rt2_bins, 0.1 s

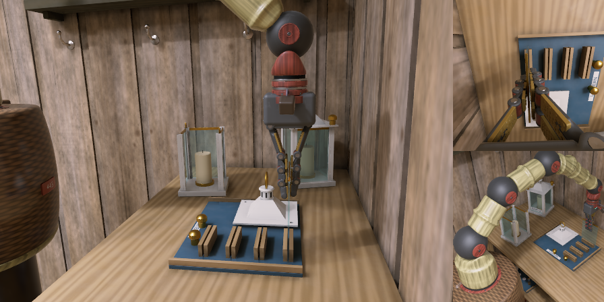R 746 -145 142, 0 0 -100, -98 18 0, 2. Base. Camera 636 -793 365, -1 97 -22, 100 0 -4

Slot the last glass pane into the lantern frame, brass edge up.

0 128 128 130 128 128 128 255 128 128 128
